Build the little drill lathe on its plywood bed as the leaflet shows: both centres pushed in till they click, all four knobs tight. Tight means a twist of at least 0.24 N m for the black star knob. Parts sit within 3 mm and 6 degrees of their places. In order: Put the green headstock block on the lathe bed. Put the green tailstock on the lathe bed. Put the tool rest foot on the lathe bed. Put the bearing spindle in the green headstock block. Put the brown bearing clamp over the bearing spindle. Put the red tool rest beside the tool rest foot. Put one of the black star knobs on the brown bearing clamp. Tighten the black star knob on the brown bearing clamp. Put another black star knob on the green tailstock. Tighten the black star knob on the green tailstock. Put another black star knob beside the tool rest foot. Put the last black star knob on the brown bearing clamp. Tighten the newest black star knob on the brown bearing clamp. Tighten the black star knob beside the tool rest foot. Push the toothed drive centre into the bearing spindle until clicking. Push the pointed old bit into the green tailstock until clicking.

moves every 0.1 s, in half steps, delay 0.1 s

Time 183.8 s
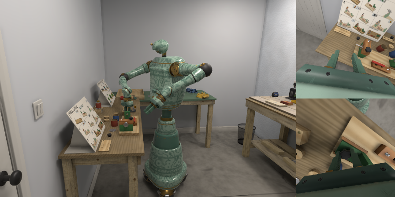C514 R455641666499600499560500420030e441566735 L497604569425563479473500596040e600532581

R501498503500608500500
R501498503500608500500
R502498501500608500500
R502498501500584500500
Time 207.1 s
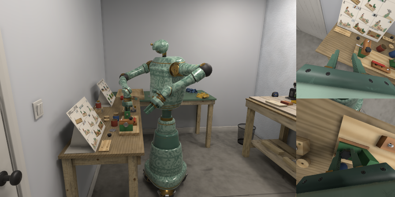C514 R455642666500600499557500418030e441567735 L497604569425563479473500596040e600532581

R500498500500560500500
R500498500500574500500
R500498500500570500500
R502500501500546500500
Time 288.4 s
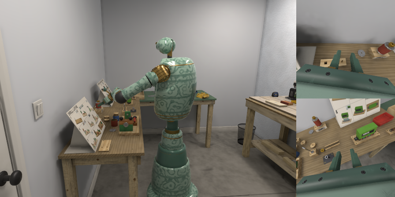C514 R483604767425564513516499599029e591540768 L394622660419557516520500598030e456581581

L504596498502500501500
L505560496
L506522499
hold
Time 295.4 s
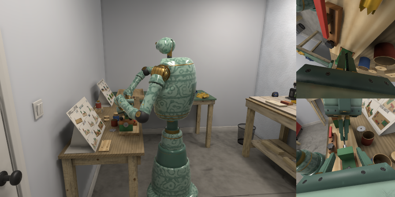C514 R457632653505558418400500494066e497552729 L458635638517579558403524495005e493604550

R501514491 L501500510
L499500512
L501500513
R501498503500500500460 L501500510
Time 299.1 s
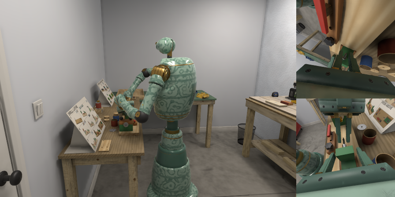C514 R457634652504558418400500494066e497554729 L457635642517579559403524495018e492606553

R501442527 L495438482
R504426534 L498422477
R512420529 L507418483e464466475
R525412520 L523410491e462466482
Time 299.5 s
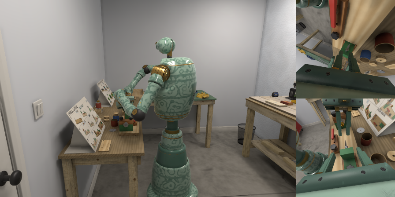C514 R457620658504558419400499495066e500542736 L457620638516579559403524495018e485599548

R538412508 L536412497e461466486
R528444502 L527444499e474476492
R512478501 L512480501e490490501
R501498498 Le498498503
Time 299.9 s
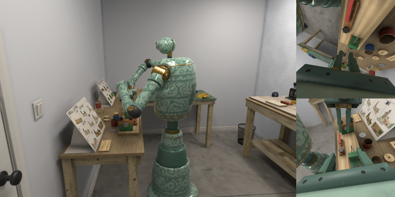C514 R463608659504558419400499494066e504531741 L462608638516579559403524495018e480594545

hold
hold
L503498499500500500500
hold
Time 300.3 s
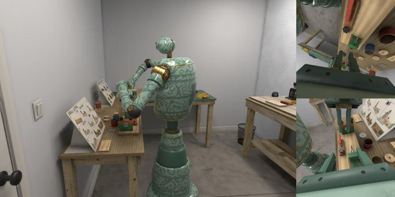C514 R463608659504558418400500494066e504531741 L462608638517579559403524495018e480594545

hold
hold
hold
hold
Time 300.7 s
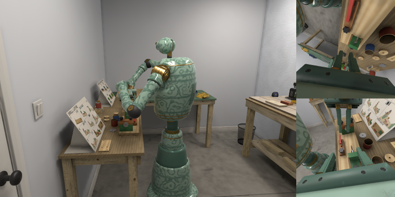C514 R463608659505558418400500494066e504531741 L462608638517579559403524495018e480594545

hold
hold
hold
hold
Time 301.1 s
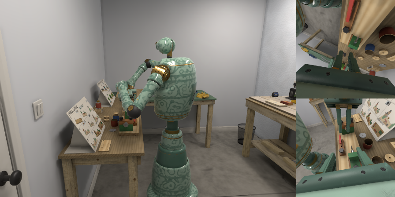C514 R463608659505558418400500494066e504531741 L462608638517579559403524495018e480594545

done
